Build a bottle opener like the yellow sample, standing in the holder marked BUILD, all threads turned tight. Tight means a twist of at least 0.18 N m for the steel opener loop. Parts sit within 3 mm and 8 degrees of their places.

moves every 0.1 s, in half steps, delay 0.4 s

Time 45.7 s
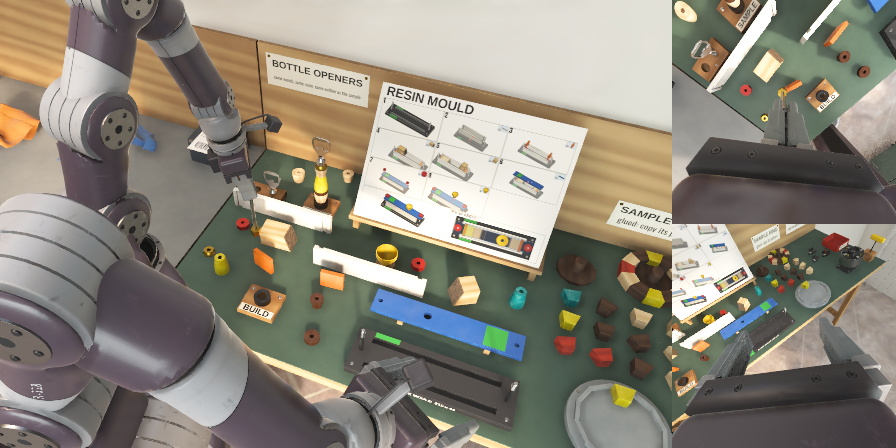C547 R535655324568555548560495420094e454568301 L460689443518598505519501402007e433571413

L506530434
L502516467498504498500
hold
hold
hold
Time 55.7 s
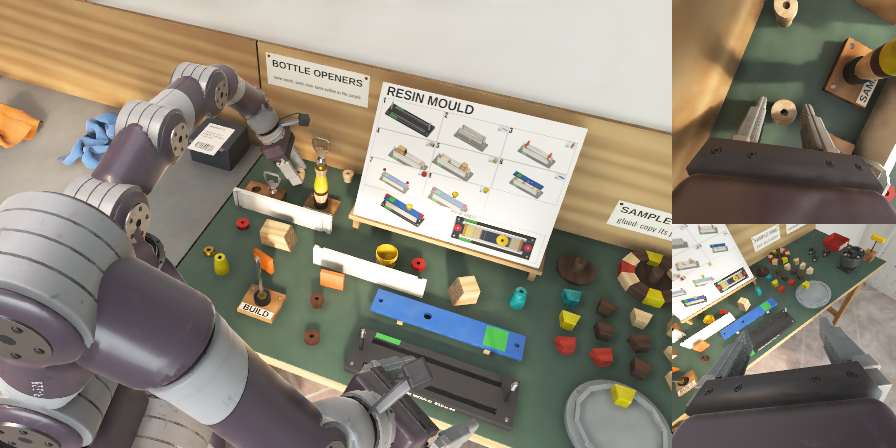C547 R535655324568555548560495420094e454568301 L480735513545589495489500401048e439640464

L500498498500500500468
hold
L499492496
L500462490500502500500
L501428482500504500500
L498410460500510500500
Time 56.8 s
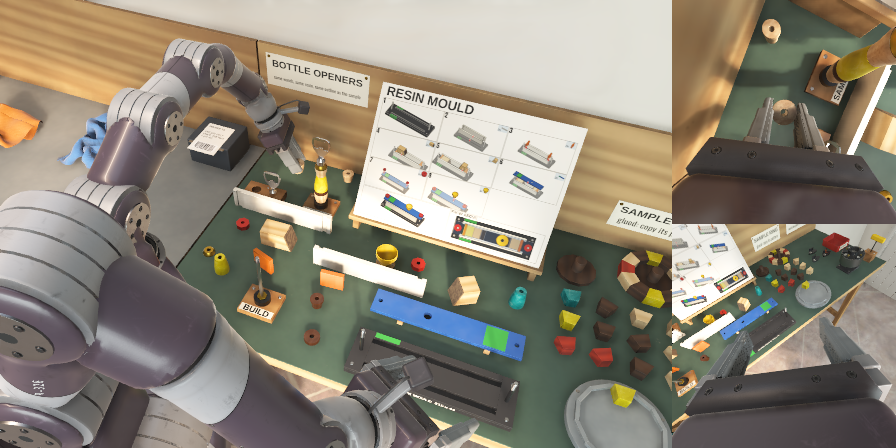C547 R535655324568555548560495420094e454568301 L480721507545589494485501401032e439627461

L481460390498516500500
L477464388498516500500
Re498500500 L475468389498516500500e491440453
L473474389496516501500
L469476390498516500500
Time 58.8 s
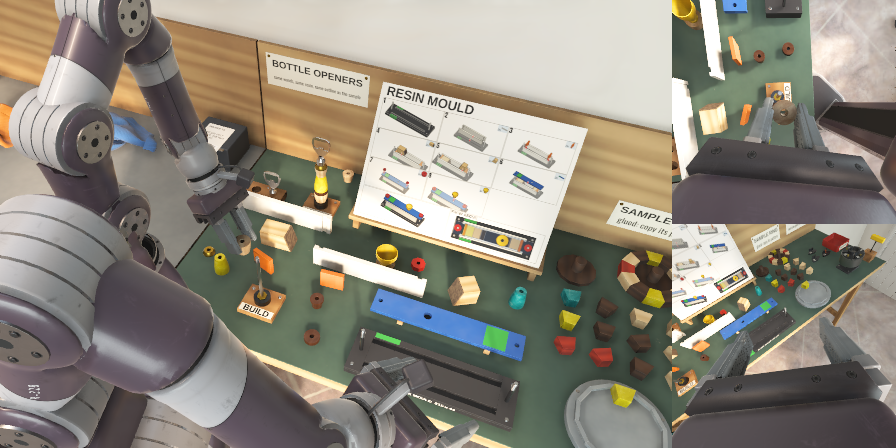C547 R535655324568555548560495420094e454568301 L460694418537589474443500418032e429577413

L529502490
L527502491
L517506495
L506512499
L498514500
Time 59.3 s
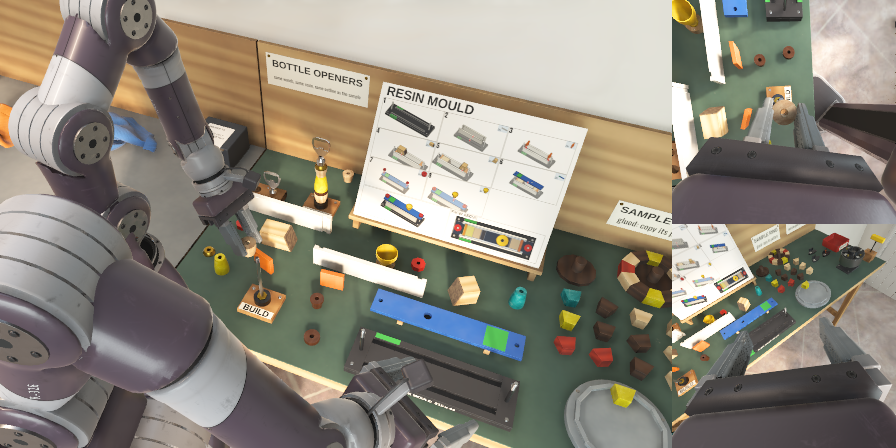C547 R535655324568555548560495420094e454568301 L464695416537589474443500418032e431578413

L498514500
hold
hold
hold
hold
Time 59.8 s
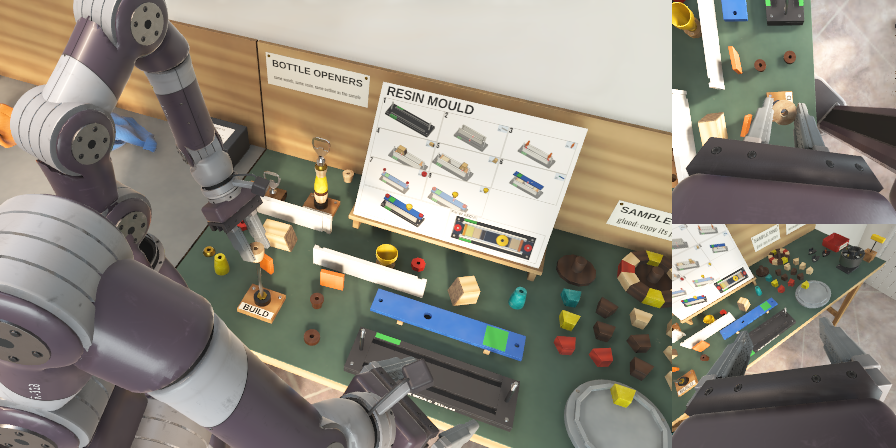C547 R535655324568555548560495420094e454568301 L466698416537589474443500418032e434580414

hold
L500500500
hold
L500500500
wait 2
L500526500
L500552500
L498570500
L498576500
L498578500
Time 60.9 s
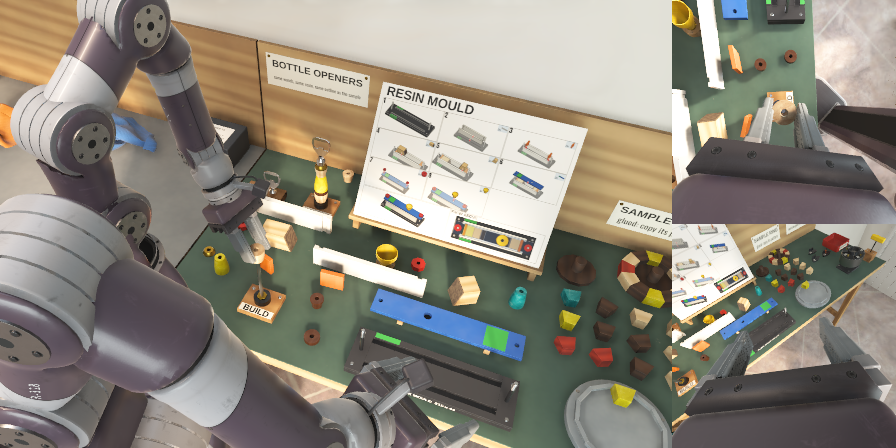C547 R535655324568555548560495420094e454568301 L466699416537589474443500418032e435582416

L498576498
L498570498
L498558498
L498534500
hold
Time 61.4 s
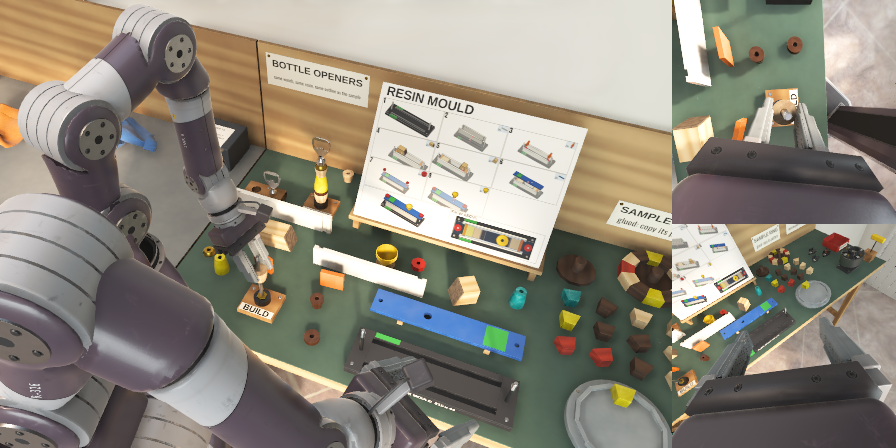C547 R535655324568555548560495420094e454568301 L466716416537589473443499418032e439596423

hold
hold
L498500500500500502516
L498494502
L494470503
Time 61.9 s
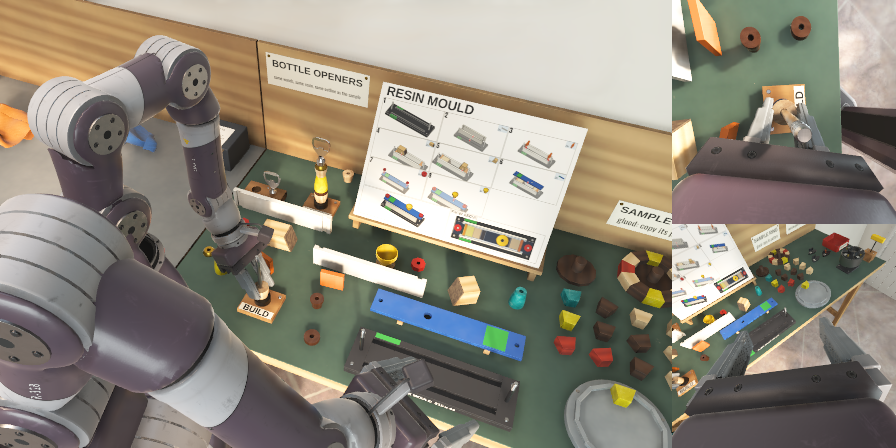C547 R535655324568555548560495420094e454568301 L466728416537589474443500418032e441608426

L493442503500498500500
L503420493500494498500
L517410481500490498500
L533412467500488498500
L543422457498488498500
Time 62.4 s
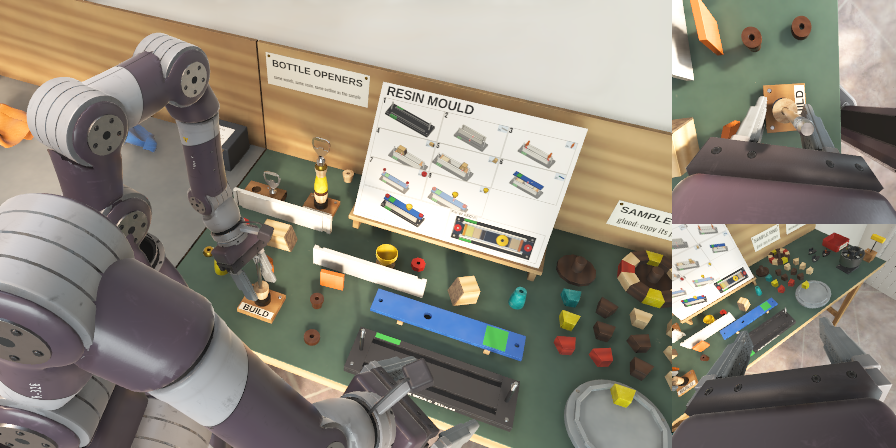C547 R535655324568555548560495420094e454568301 L465724416537589474443500418048e439602424

Re498500500 L555450445498490498500e518458446
L564482439498490498500e539486458
Re500498500 L561526444498488498500e549526468
L552558452497488496500
L542578462497488496500
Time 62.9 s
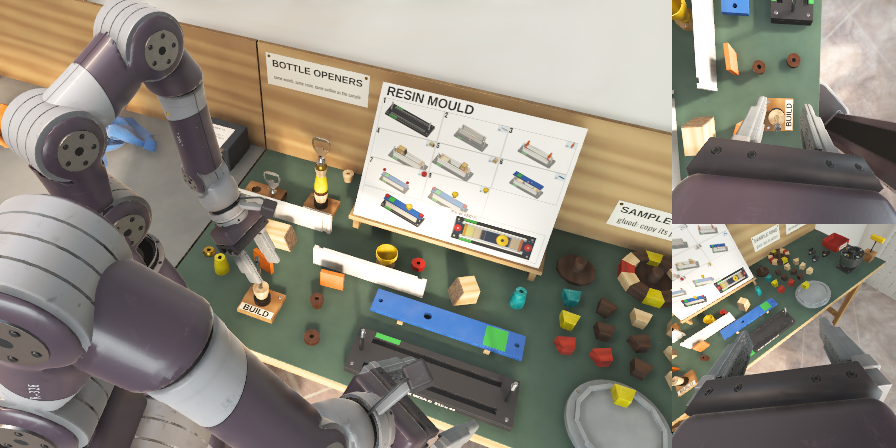C547 R535655324568555548560495420094e454568301 L471705411540589478451501413048e437586411

L529584472499488496500
L517582483499490496500
L510570490500492498500
L503542495500494498500
L500516498
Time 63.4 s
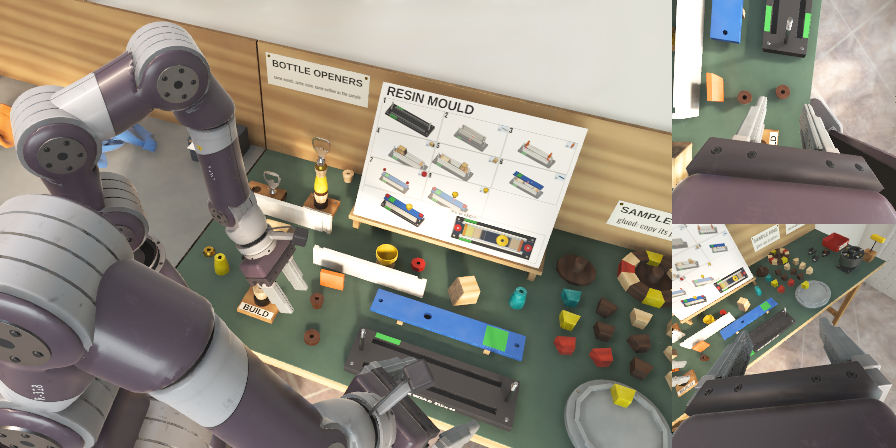C547 R535655324568555548560495420094e454568301 L485713398543588481460500409048e449594403

hold
hold
L514516497
L528532497
L529540494
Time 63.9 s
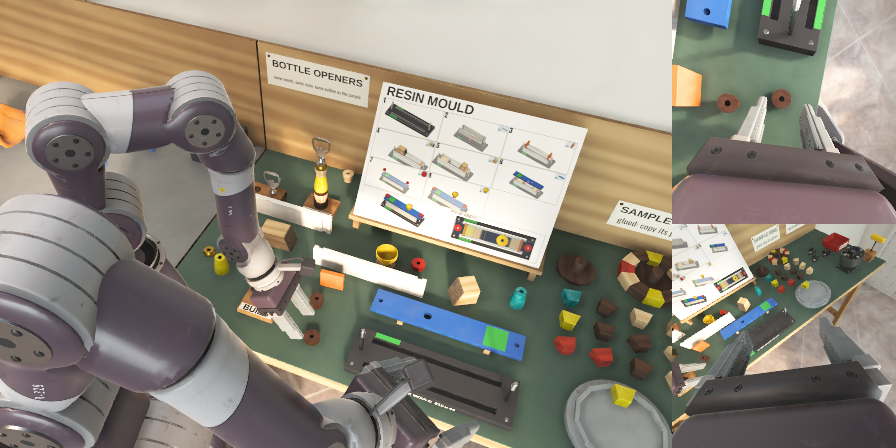C547 R535655324568555548560495420094e454568301 L488727395545587483465500406048e454608402

L521536494
L509526496
L504514499
L500506500
hold
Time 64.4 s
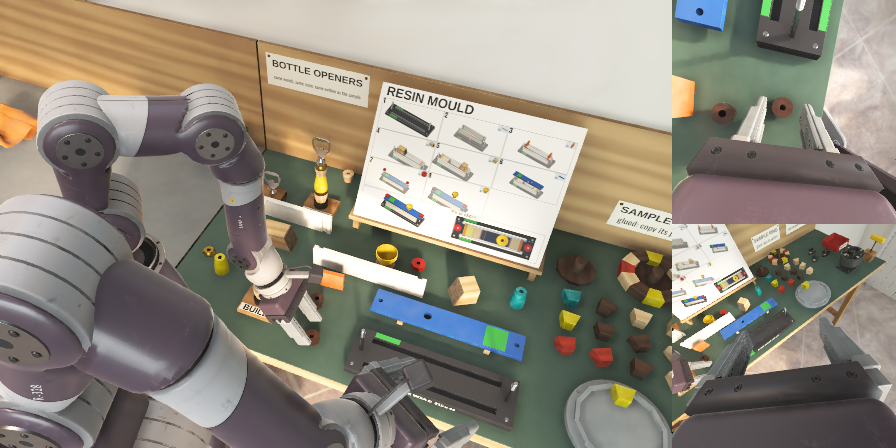C547 R535655324568555548560495420094e454568301 L493733394545587483465500406048e458614401

hold
hold
hold
hold
L496500501
hold
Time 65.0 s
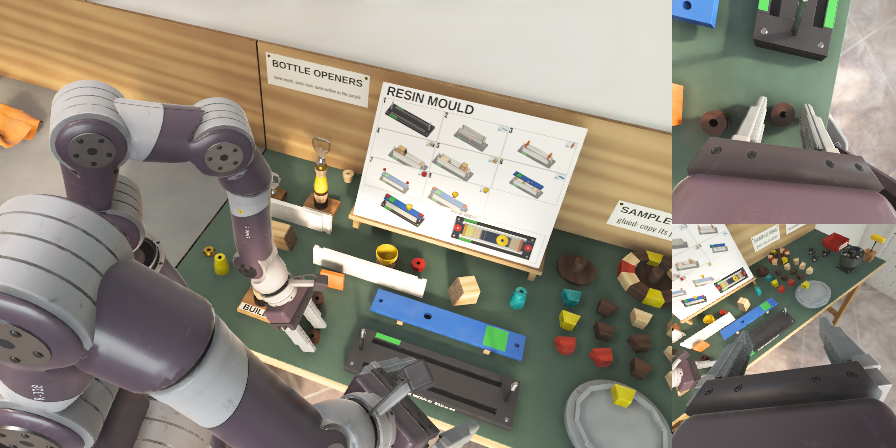C547 R535655324568555548560495420094e454568301 L494737394546587483465500406048e460618401

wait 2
L498500500500500500460
L498500500500500500460
L498500498500500500460
L500500500500500500490
L500484502500500502490
L499456506500500500490
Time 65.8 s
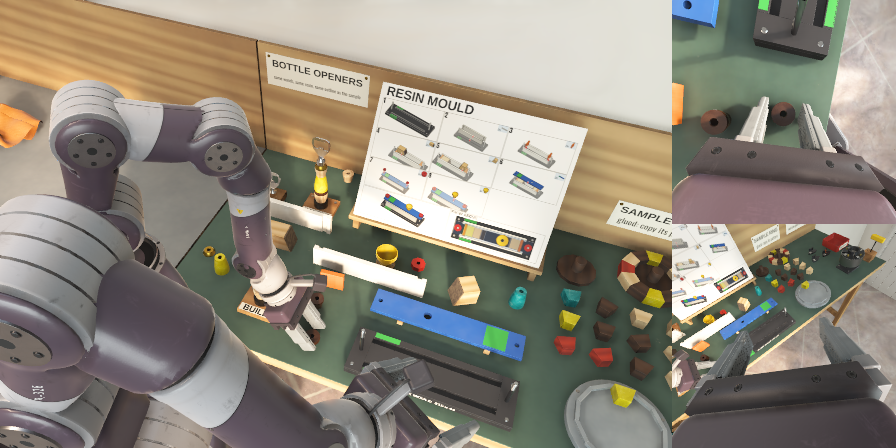C547 R535655324568555548560495420094e454568301 L494737394546587483465500406032e460618401

L495428515500502500500
L487412527
L480408536500504500500
L473410542
L468414545498504500500
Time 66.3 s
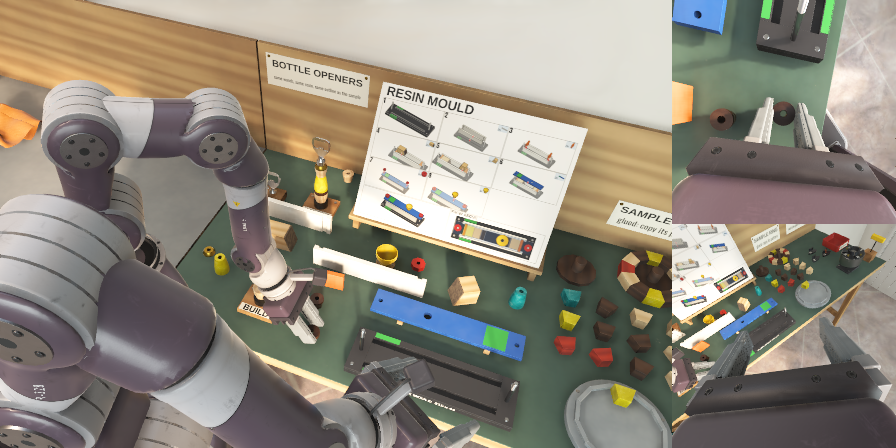C547 R535655324568555548560496420094e454568301 L493729395546587483465500406031e457610402

L460420546
L452426546500504502500
L441432546500504502500
L429444542500504500500
L417460536500504500500
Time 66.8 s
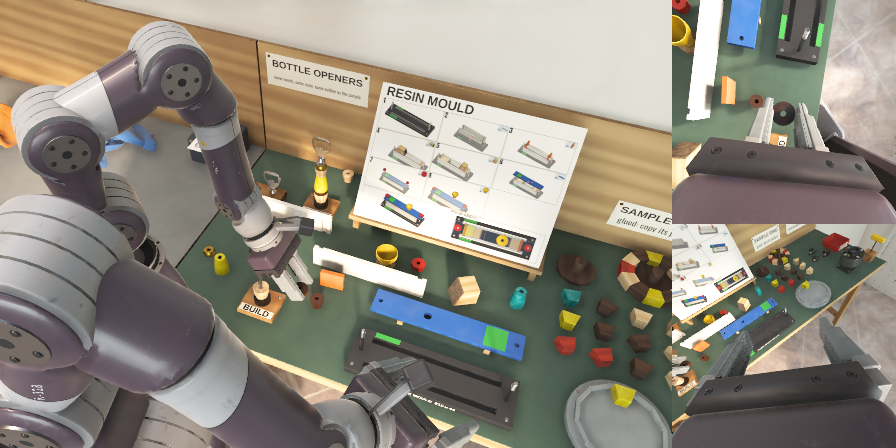C547 R535655324568555548560495420094e454568301 L487708405546587482463500407031e447593406

L415484526
L427512514500504502500
L450522503
L476514501
hold
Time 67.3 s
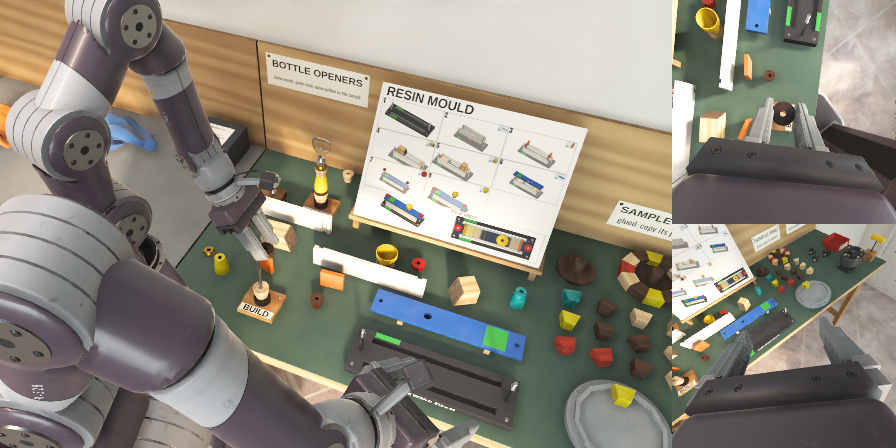C547 R535655324568555548560495420094e454568301 L469694415545587481460501408031e433578409

hold
hold
L512500498
L526502495
L529502494
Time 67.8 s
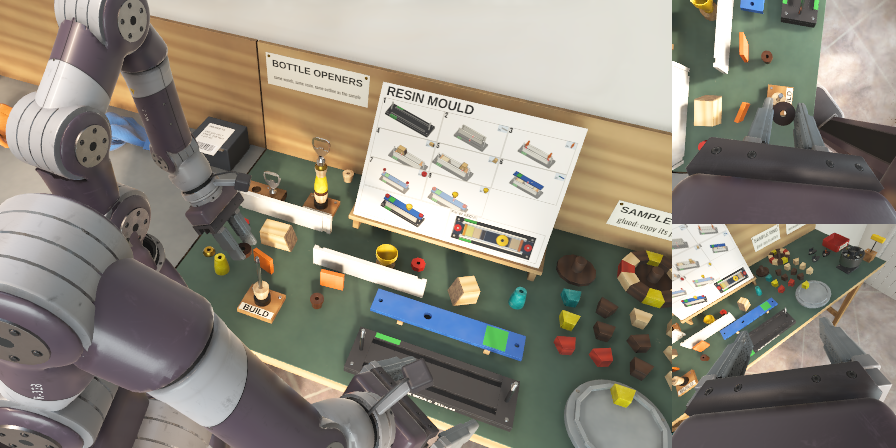C547 R535655324568555548560495420094e454568301 L460697416544588480458501409031e428579413

L526500495
L516504497
L506512499
L498514500
L498514502
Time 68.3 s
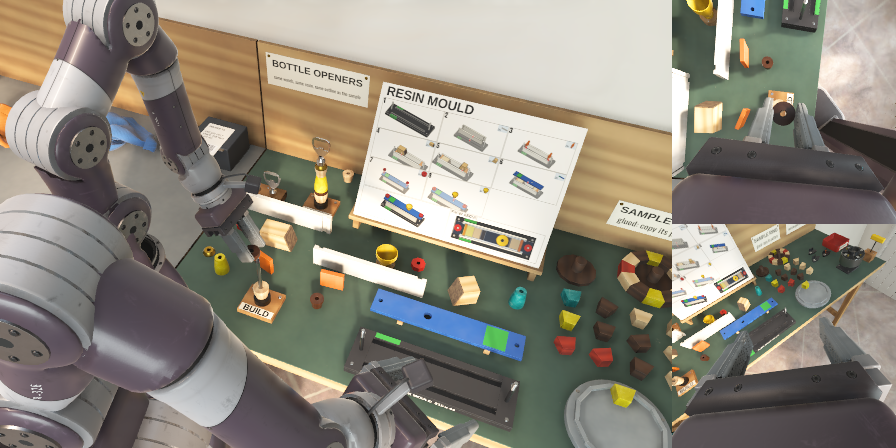C547 R535655324568555548560495420094e454568301 L466697416544588480458500409031e431580412

hold
hold
hold
hold
hold
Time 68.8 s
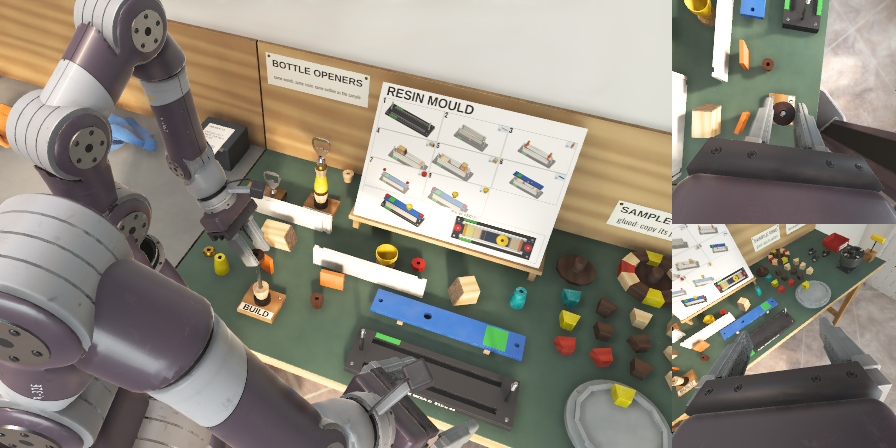C547 R535655324568555548560495420094e454568301 L466700416544587480458500409031e433582414

L500526500
L500556500
L500576498
L498580500
L498574500e518570533
L498560500
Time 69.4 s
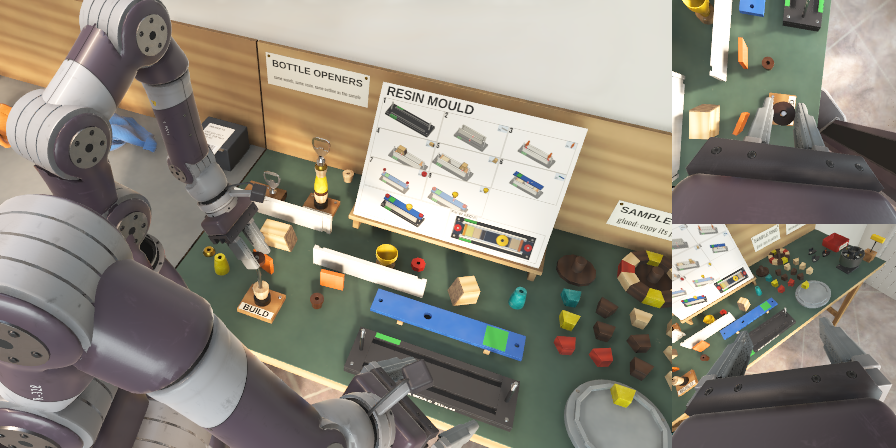C547 R535655324568555548560495420094e454568301 L466704415544587480458500409031e433584415

L498534498
L498512498
hold
hold
L498498500500500500516
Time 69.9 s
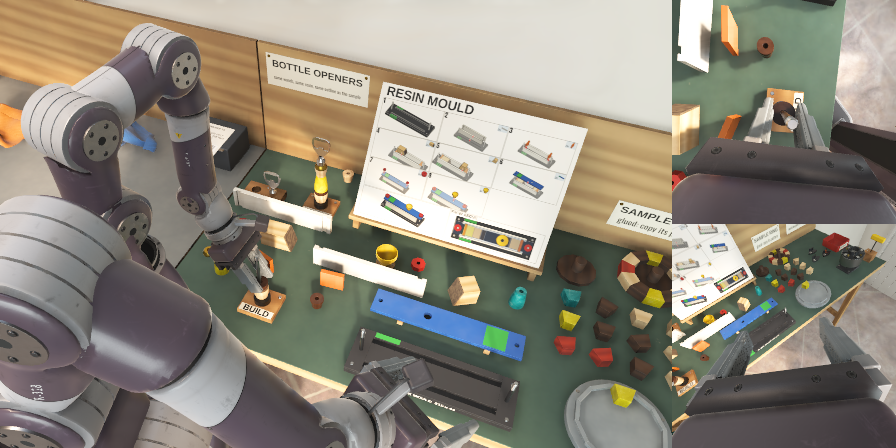C547 R535655324568555548560495420094e454569301 L466723416544587480458500409031e439603424

L494494503
L481476510500498502500
L469460518500494502500
L456464527503482506500
L449476534503472507500
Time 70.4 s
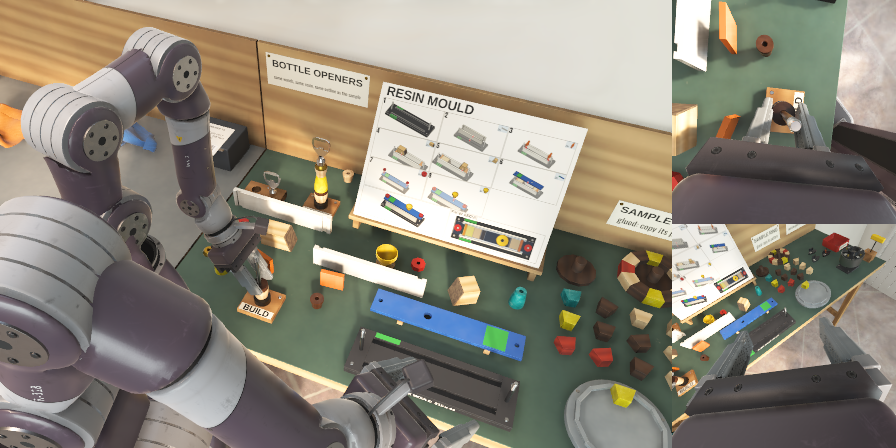C547 R535655324568555548560495420094e454569301 L466723416545587480458500409047e438603424

L446488539502466510500
L445496541502466510500
L445502543502466512500
L443506541500466512500
L445512541500466512500
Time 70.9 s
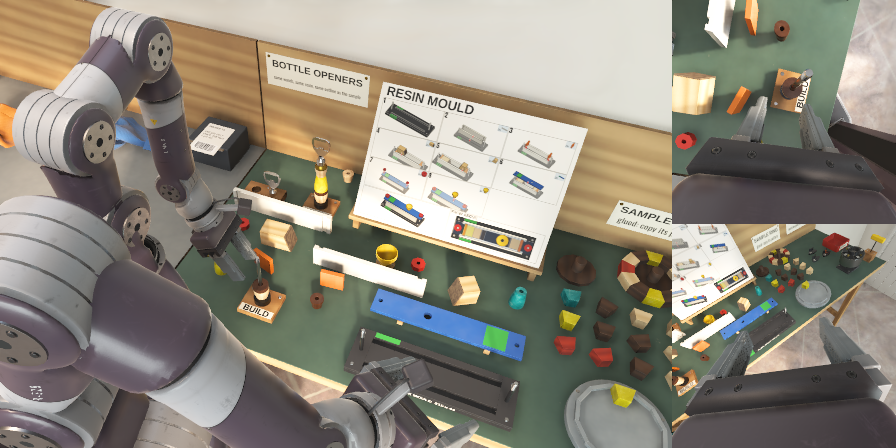C547 R535655324568555548560495420094e454569301 L455715423543590489475501403047e428595424

L446518539500466510500
L457526531500468510500
L469528520500474510500
L483520509
L494506503500494502500
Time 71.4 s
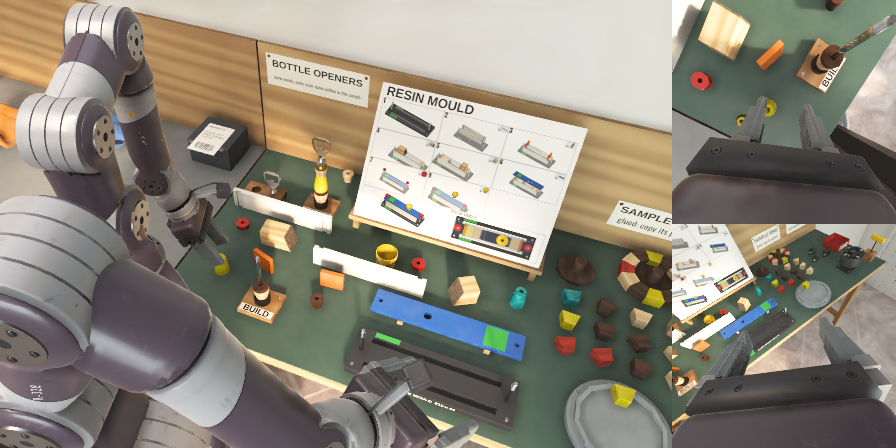C547 R535655324568555548560495420094e454569301 L442717432537593501502500400047e421595425

hold
L500498500
hold
hold
hold
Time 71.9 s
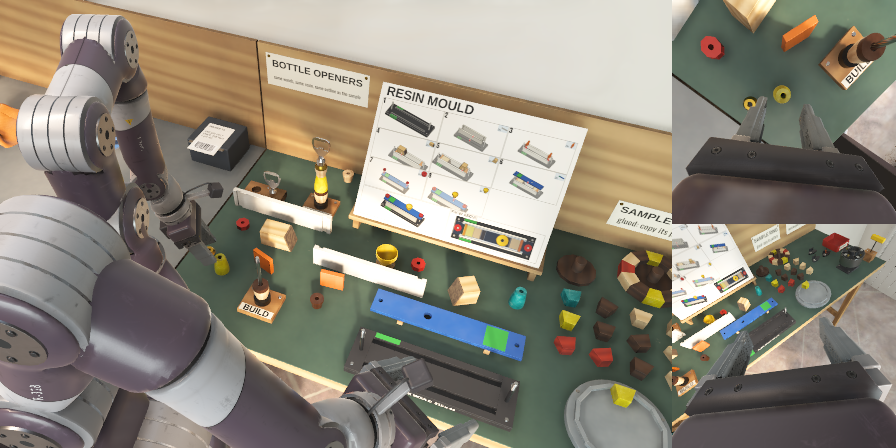C547 R535655324568555548560495420094e454569301 L436722436532594506518500402047e417599426

L502498500
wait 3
L509518502
L515538505
L519548505
L517548505
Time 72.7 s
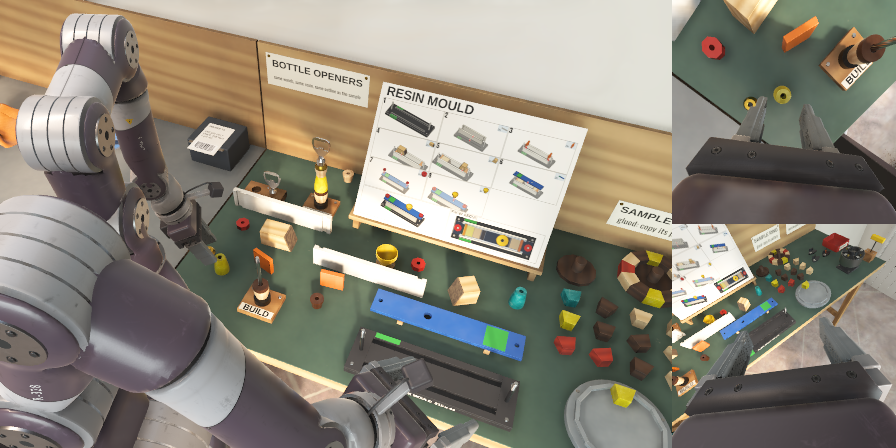C547 R535655324568555548560495420094e454569301 L437722436532594506518500402047e418599426

L515544503
L513536502
L506520499
L502506498
hold
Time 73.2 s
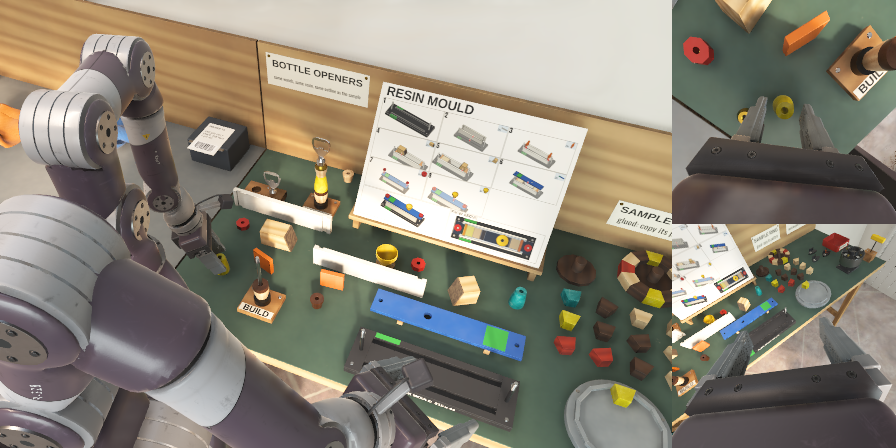C547 R535655324568555548560495420094e454569301 L441732438532594505517500402047e421608429

hold
L500500500500500502460
L500500500500500502460
L500498500500500500461
hold
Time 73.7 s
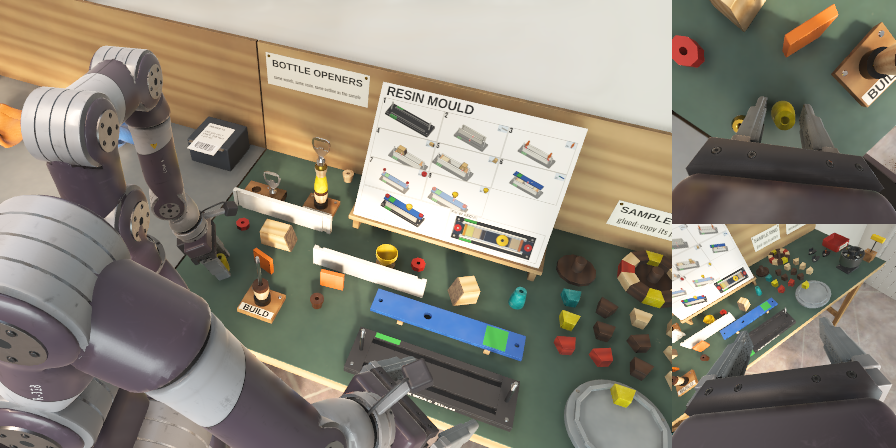C547 R535655324568555548560495420094e454569301 L442736438532594506518500402047e422613429

L503480495500504500500
L508450488500510500500
L516424479500518500500
L526416467500530500500
L533416457500538498500
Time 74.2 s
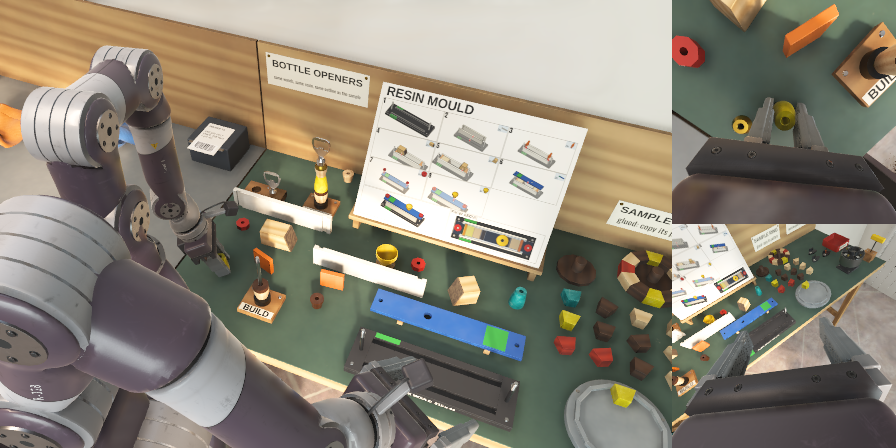C547 R535655324568555548560495420094e454569301 L442735437532595505517500401030e423612429

L536418453498542498500
L537418450498542498500
L539420450498542498500
L535426451498540498500
L532434455498536500500
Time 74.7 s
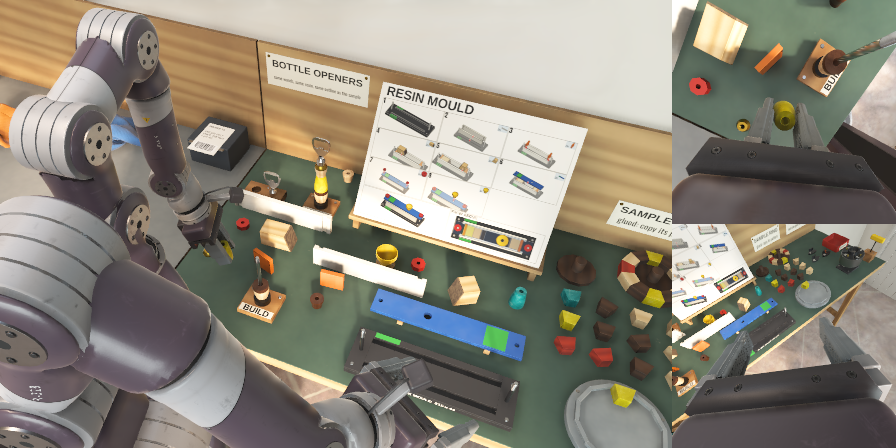C547 R535655324568555548560495420094e454569301 L447716430532595499494501400030e426595423

L524452467498526500500
L511478484
hold
hold
L500498500
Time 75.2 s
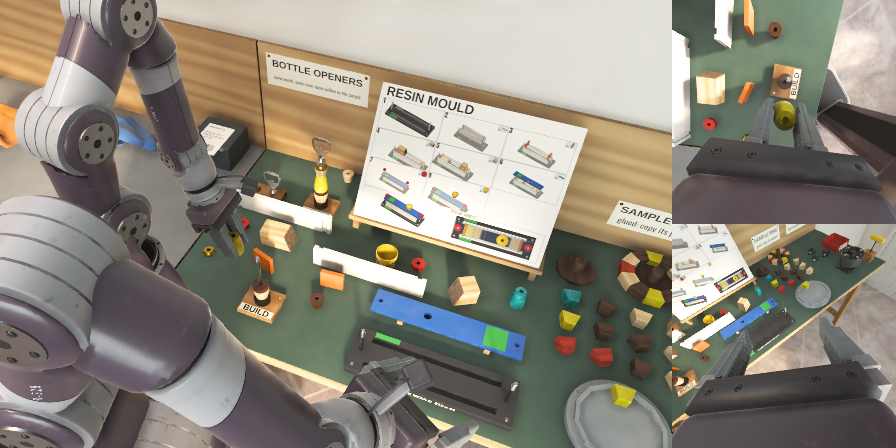C547 R535655324568555548560495420094e454569301 L457697419529595489461501408030e431577412

hold
hold
L519500494
L537502491
L545502489
L541502490
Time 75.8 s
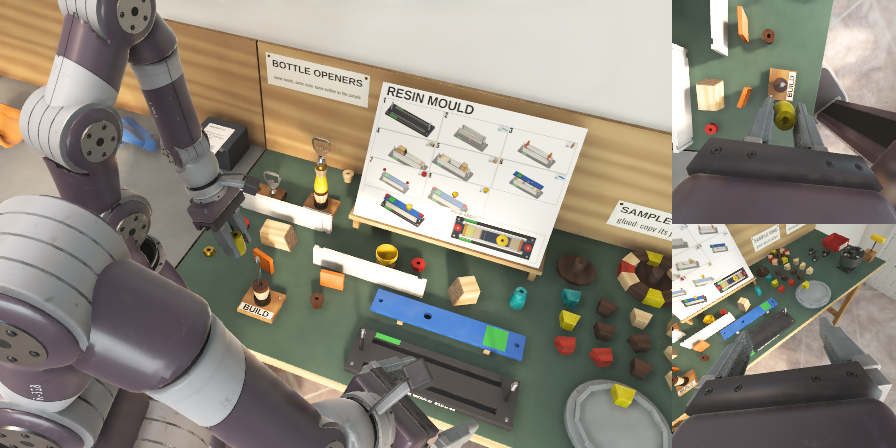C547 R535655324568555548560495420094e454569301 L457696418529595487459500409030e431574411

L525508493
L509512496
L500512500
L498512500
L500508500
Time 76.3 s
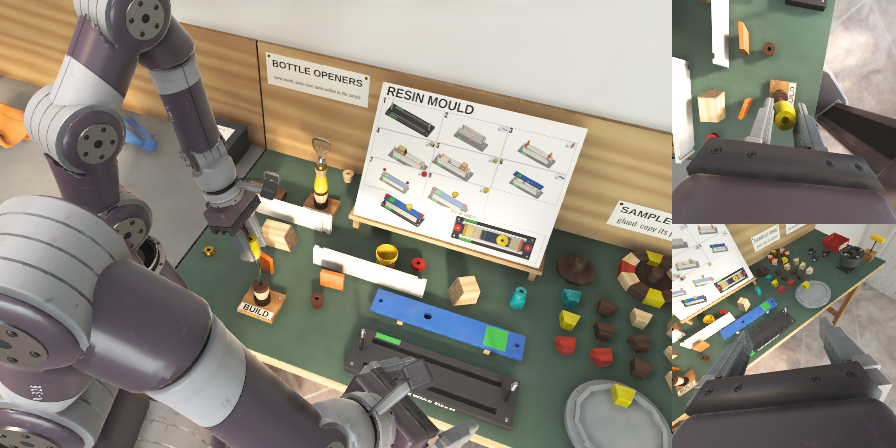C547 R535655324568555548560495420094e454569301 L466697416529595487459500409030e437576410

hold
hold
hold
L498522500
L498548500
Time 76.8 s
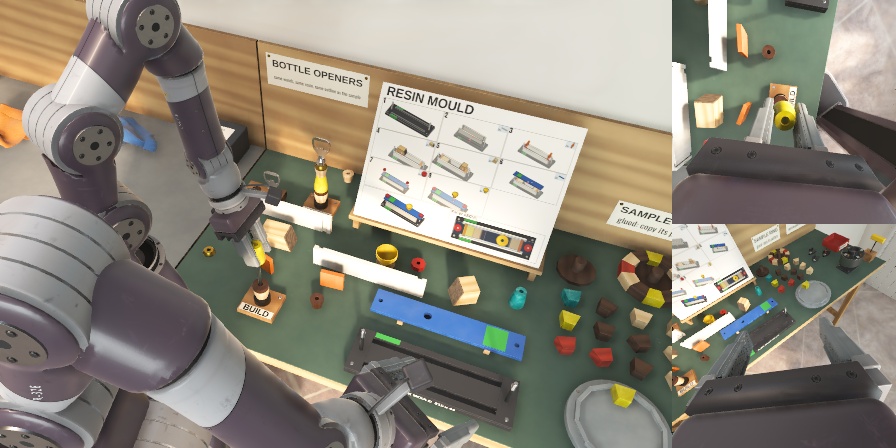C547 R535655324568555548560495420094e454569301 L467700415530595487459500409030e438578411

L500566500
L500572500
L498566500
L498552498
L498530498
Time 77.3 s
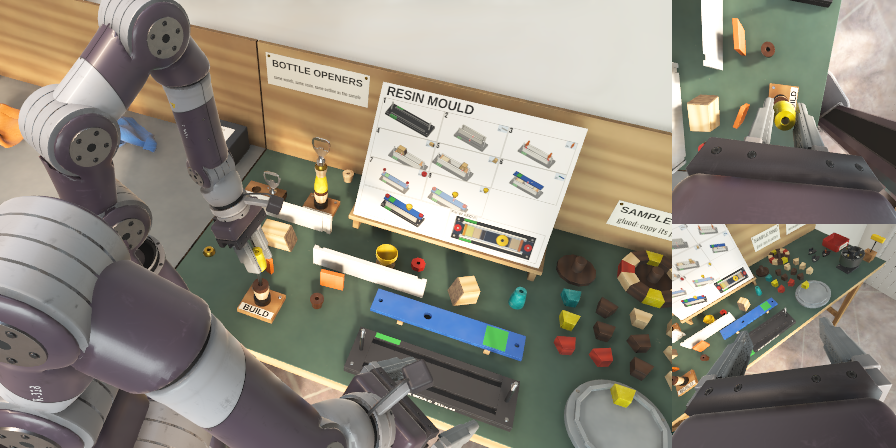C547 R535655324568555548560495420094e454569301 L467709415529595486459500409030e441586414

Re500498500 Le485514485
hold
hold
hold
L500500500500500500517
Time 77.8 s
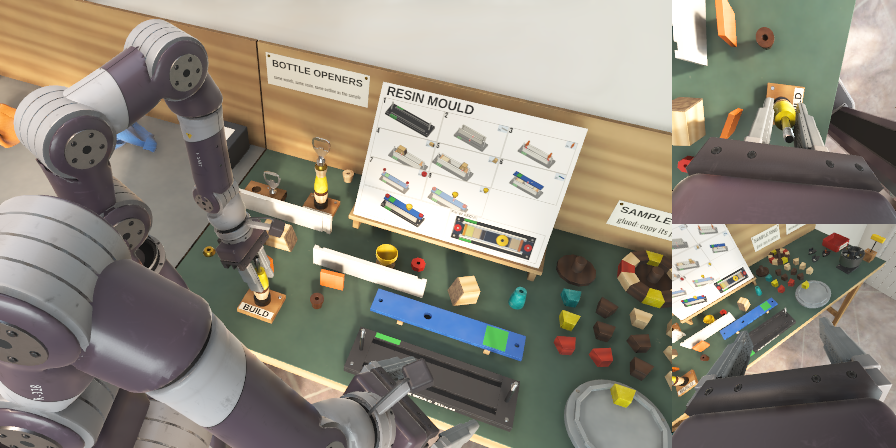C547 R535655324568555548560495420094e454569301 L467720415530595487459500409030e443597416

L498494502
L489464506
L478434512500498500500
L467420529497492496500
L462424548497488493500
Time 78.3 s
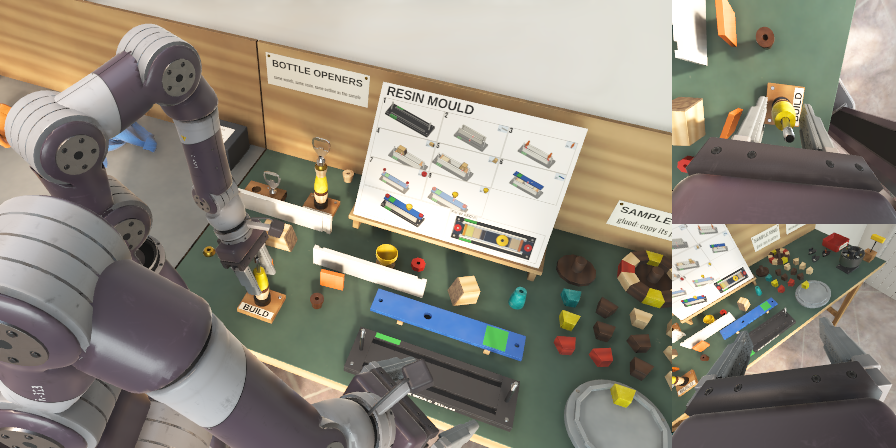C547 R535655324568555548560495420094e454569301 L467720415530595487459500409047e441598414

L469448573497486493500
L479474595497486493500
L490492608495486493500
L498500610496486491500
L507504613498486490500
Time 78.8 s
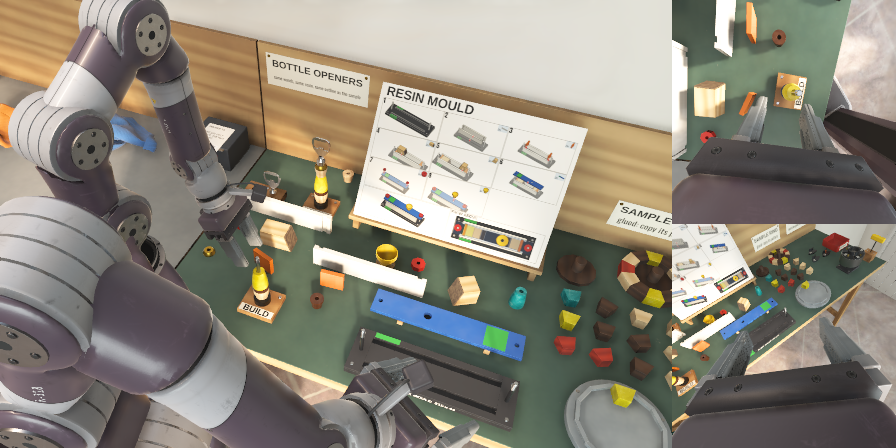C547 R535655324568555548560495420094e454569301 L460704423534593488464501407047e433584415

L513506612499486492497
L521506610499484492500
L527508609500484490500
L535510607500484490500
L540512604500484490497
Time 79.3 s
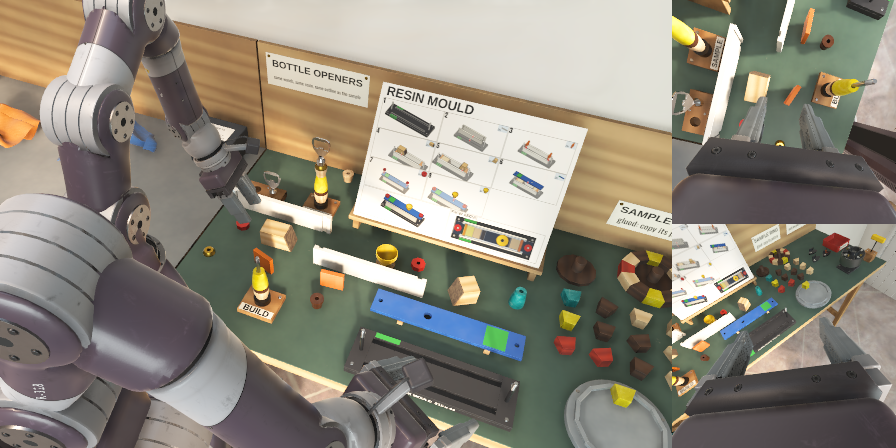C547 R535655324568555548560495420094e454568301 L459703454543589489477499403044e428587434

L548516601502486489500
L553518598502486489500
L560522592502484489500
L565526585502484489497
L572530578502484489500
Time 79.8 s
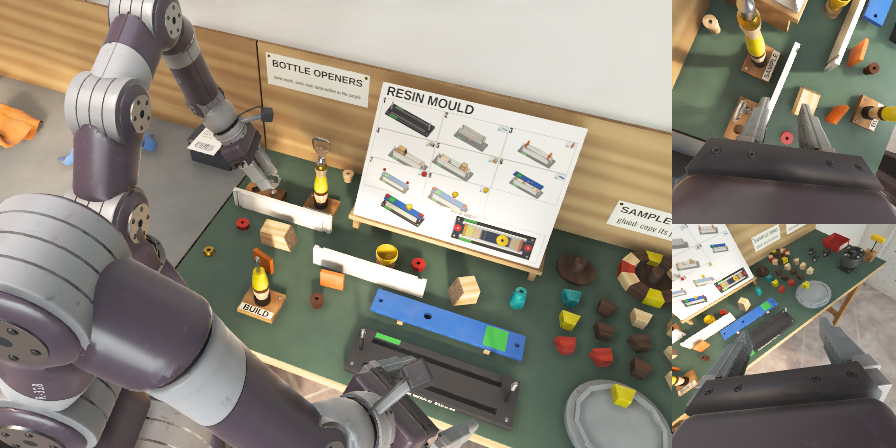C547 R535655324568555548560495420094e454568301 L467706478551586493489499401041e429596445

L579534571502484489500
L583542560502484489500
L585546549502484489500
L582550537504484489500
L570548525504486489500
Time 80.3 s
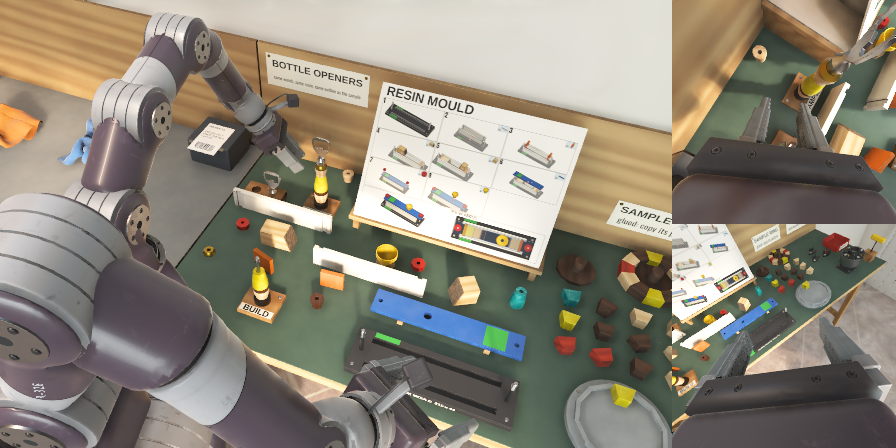C547 R535655324568555548560495420094e454568301 L484713501558581500501499400038e436613456

L543530512
hold
hold
hold
hold
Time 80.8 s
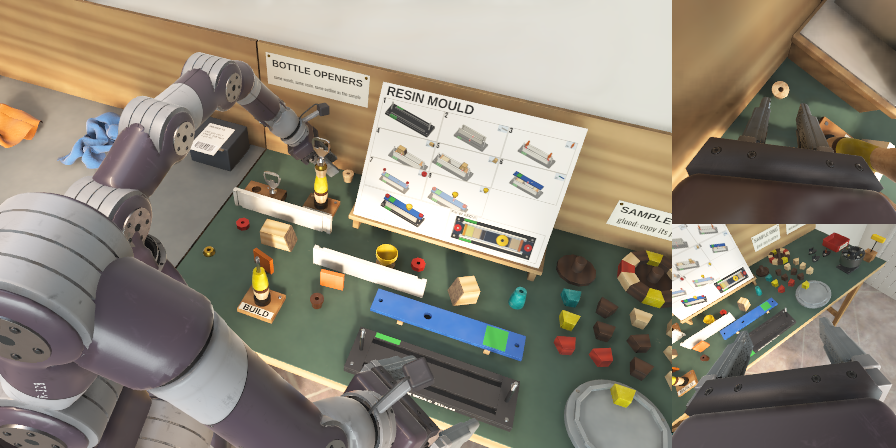C547 R535655324568555548560495420094e454568301 L503726511564576508513499401038e446633460

hold
hold
L499498496
hold
hold
hold
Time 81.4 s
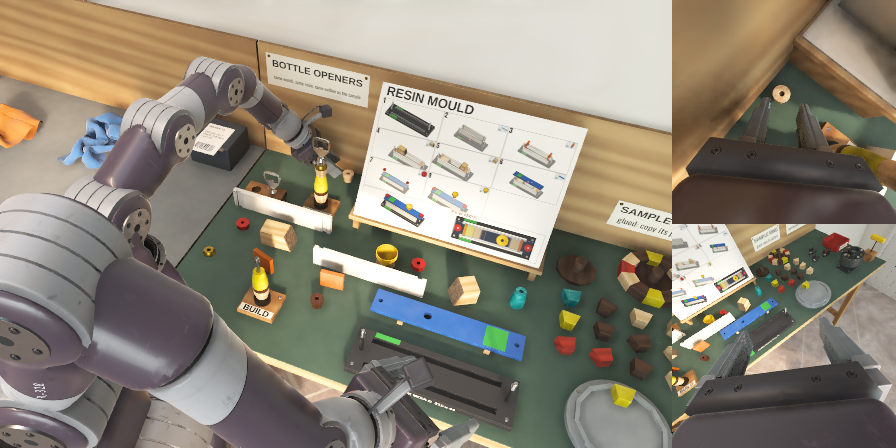C547 R535655324568555548560495420094e454569301 L504726512565576509513500401038e447635460

L516514501500494500500
L532530506500492500500
L538538505500492500500
L532532506
L519520503
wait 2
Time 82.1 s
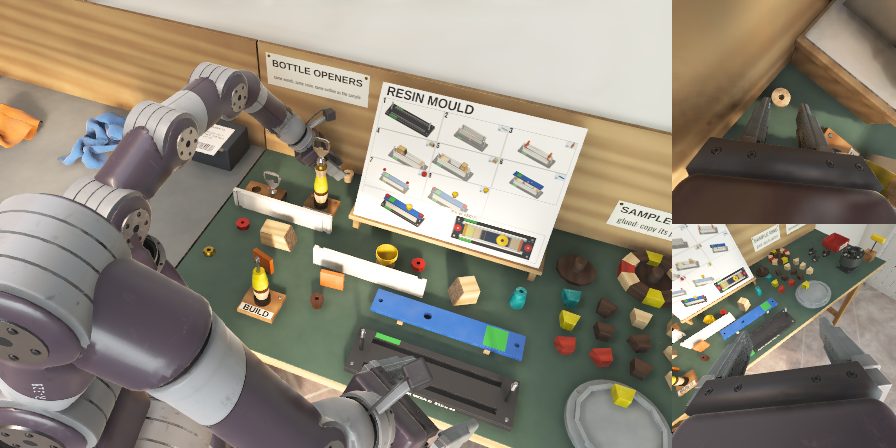C547 R535655324568555548560495420094e454569301 L508731512565576511517500401038e450642459

hold
hold
hold
L500496500500500500493
L498496502500500500462
